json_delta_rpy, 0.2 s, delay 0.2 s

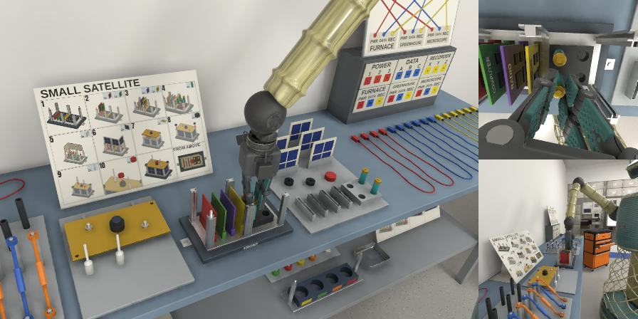R 663 -63 905, -1 -1 -100, -66 -75 1, 14. Camera 333 580 1518, 42 -70 -57, -82 -56 9

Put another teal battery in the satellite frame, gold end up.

{"arm": {"position": {"x": 0.6, "y": 0.4, "z": -5.9}, "grip": 0.00}}
